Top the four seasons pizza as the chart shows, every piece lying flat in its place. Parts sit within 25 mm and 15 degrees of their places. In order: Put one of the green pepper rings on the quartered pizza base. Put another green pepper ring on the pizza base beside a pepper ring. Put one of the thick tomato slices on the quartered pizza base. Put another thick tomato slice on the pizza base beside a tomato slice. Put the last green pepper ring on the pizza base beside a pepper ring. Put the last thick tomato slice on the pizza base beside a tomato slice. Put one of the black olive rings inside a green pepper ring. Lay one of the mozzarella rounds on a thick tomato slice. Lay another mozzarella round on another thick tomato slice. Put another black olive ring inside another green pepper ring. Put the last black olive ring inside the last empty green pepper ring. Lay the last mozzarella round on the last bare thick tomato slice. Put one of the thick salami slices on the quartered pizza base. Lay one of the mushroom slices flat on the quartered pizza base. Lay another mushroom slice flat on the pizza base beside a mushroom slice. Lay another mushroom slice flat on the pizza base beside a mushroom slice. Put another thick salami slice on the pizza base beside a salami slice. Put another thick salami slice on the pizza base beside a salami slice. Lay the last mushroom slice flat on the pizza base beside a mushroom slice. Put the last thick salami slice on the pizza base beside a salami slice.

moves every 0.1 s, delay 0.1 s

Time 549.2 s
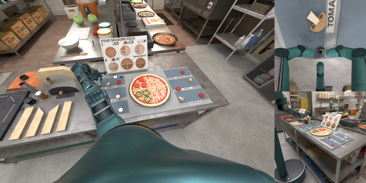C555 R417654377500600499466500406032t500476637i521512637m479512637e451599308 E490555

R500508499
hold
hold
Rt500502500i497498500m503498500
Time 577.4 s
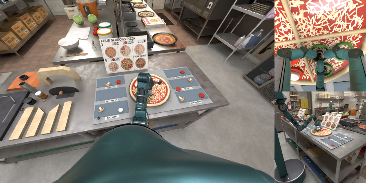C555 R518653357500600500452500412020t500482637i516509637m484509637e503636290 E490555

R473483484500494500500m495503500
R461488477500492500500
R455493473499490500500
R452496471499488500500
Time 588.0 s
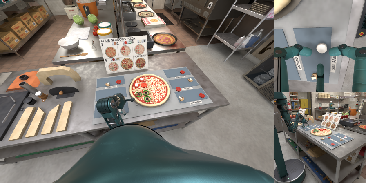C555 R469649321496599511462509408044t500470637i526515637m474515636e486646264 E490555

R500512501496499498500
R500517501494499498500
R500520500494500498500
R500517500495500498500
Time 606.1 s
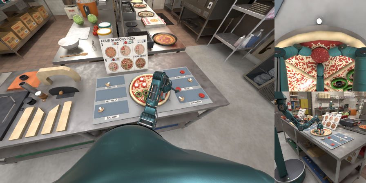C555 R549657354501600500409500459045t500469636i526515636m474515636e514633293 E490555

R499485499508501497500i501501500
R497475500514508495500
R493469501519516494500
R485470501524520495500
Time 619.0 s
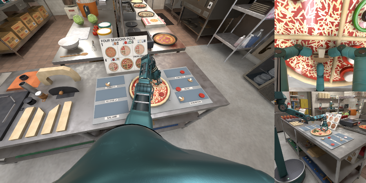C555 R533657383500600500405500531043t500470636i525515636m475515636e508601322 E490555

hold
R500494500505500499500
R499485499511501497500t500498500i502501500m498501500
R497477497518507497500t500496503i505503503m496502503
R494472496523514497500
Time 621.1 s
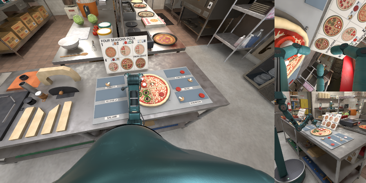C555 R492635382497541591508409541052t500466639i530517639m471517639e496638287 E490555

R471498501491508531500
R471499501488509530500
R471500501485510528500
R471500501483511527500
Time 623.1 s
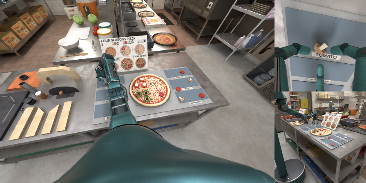C555 R435649382499600500599501484052t500466639i530517639m471517639e473604317 E490555

hold
hold
R500507500
R500514501500499500500
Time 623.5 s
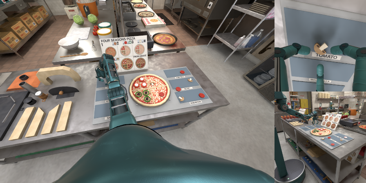C555 R434650382500600500598500482052t500466639i530517639m471517639e473604318 E490555

R500519500
R500520501501499499500
R500517500
R500511500
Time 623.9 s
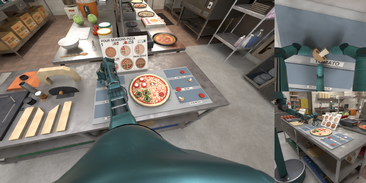C555 R434658382501600500599499484052t500466639i530517639m471517639e473604317 E490555

R500505500
R500503500
hold
Rt500504498i497498498m502499497
Rt500506498i495497498m504498497
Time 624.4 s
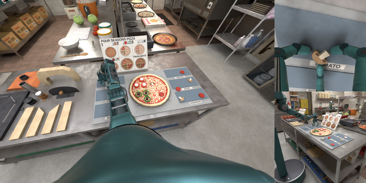C555 R434659383500600501599500484052t500466639i530517639m471517639e473605317 E490555

hold
Rt500502499i497498499m503498499
Ri495497500m504497500
hold
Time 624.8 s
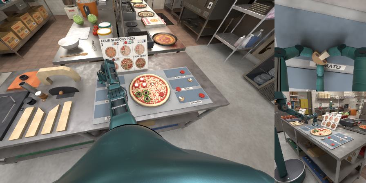C555 R434660383500600501599500484042t500472636i526515637m474515637e473605317 E490555

Rt500503500i501500500m499500500
Rt500505500
Rt500501500i498499499m502499499
Rt500500499i494496498m506496498
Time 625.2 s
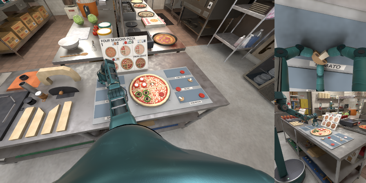C555 R434660382501600500599499484040t500473636i525514637m474515637e473605317 E490555

Rt500501498i491495496m509495496
R500496500i493496497m507496497
R500491500t500503499i494497497
R500485500
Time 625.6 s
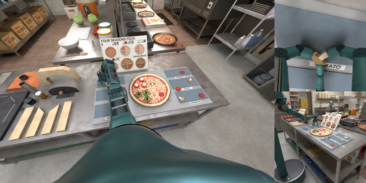C555 R434659382501600500599499484037t500473636i523513636m476514636e473605317 E490555

R500482500
R500483500
R500488500
R500494500
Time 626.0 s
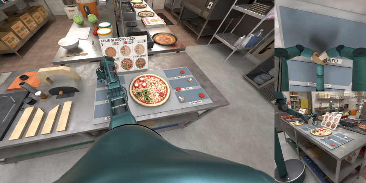C555 R434653382500600501599500484036t500473636i522513636m477513636e473604317 E490555

hold
hold
hold
R504493500504495502500
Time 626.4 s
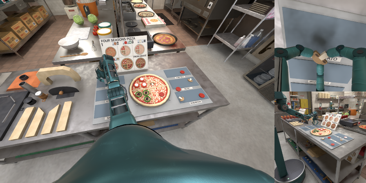C555 R434651382501600500599500484036t500473636i522513636m477513636e473604318 E490555

R510486500510489504500
R519482500517484505500
R525482500522480505500
R528484500525478503500
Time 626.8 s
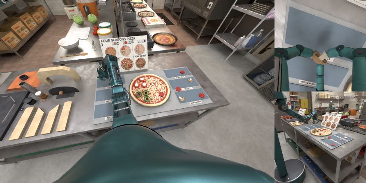C555 R439645383493598518600506501036t500473636i522513636m477513636e477611314 E490555

R529488501526478500500
R528492501526479497500
R527494501526480494500
R527495501525480490500i496498499m505498498
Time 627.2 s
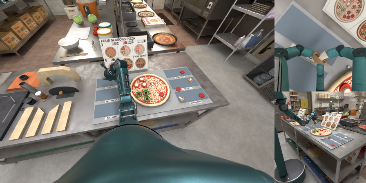C555 R451640384483585550594498534036t500473636i522513636m477513636e486623306 E490555

R528495502523480486500
R529496502521481482500
R529497503520482479500
R528498502519483477500
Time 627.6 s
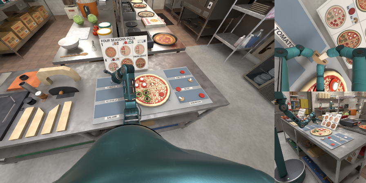C555 R463638385482568571577465553036t500473636i522513636m477513636e492629300 E490555

R528498502518484476500
R527498502517486475500
R526498503517487473500
R526499503514487472500
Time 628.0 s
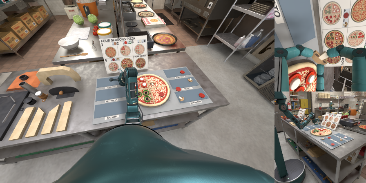C555 R475636387486553583546429553036t500473636i522513636m477513636e494633296 E490555

R526499502511488470500
R527499503508489469500
R526499503505489468500
R526499503502489467500
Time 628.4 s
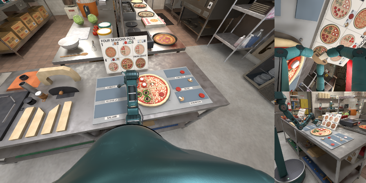C555 R486636388492545589501411545036t500473636i522513636m477513636e494635293 E490555

R526499503498489467500
R526499503494489468500
R526499504491489470500
R525500504488487471500t500503498m504498498
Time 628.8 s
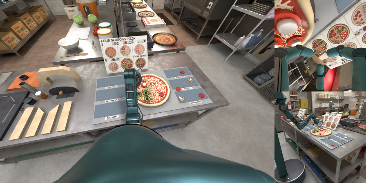C555 R498636389499551586453424545036t500473636i522513636m477513636e494634295 E490555

R526500504486486472500
R526500504486485473500
R527500504485483474500
R527501504484481476500
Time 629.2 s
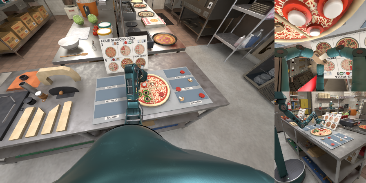C555 R509636390505566575420458542036t500474635i522513636m477513636e494629300 E490555

R528501504484481477500
R530502504484479479500
R530504504483478481500
R531505504481477483500
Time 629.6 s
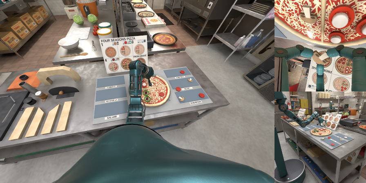C555 R521637392508580559402495521036t500474635i522513636m477513636e498626305 E490555

R530506504479477486500
R530508505478477490500
R530511505477476493500
R527518504478476497500
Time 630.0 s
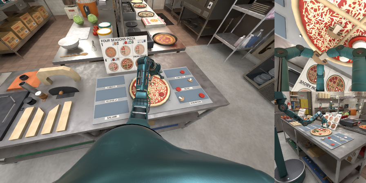C555 R533640393508592538401513490036t500474635i522513636m477513636e504619311 E490555

R523524504479476499500
R514528503482480501500
R505526502486486502500
R500521501491493502500
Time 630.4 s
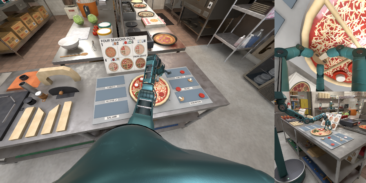C555 R542651394502600507412505453036t500474635i522513636m477513636e512609317 E490555

R499514500495498502500t500502499i496498498m503499499
R499507500498500501500t500501500i499499500m501500500
Rt500499500i501500500m499500500
Rt500498500i501501500
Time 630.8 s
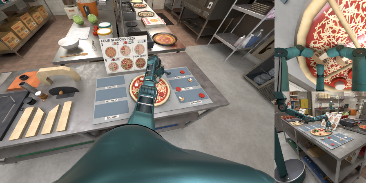C555 R542656393500600500414500449037t500474636i523513637m477514637e513603320 E490555

Rt500498500i502501500m499501500
Rt500497500i502501500m498501500
Rt500498500i502501500
hold
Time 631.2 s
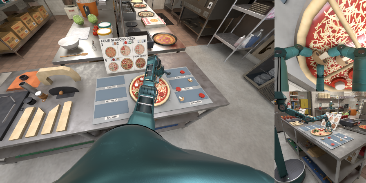C555 R542656394500600500414500449042t500471636i525514637m475515637e513604320 E490555

hold
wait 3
R500494500
R501487499t500499500i501501500m499501500
R507479493500502500500t500496503i504502503m496502503
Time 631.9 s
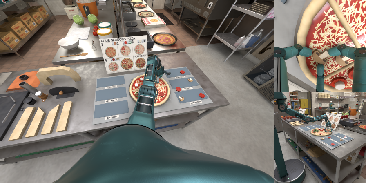C555 R542656394500600500414500449043t500470635i526515637m474515637e513604320 E490555

R515477484500503500500
R524482474500505500500i503502502
R531488467499506500500t500499501
R535494463499508500500t500499501
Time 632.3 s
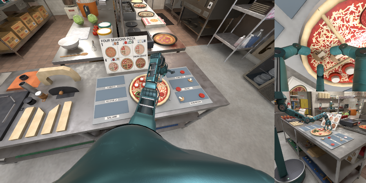C555 R548647388500600501412500453051t500466638i529517640m471517640e516607317 E490555

R535496463499508500500
R535498462499508500500
R535499462500508500500
R536500462500508500500
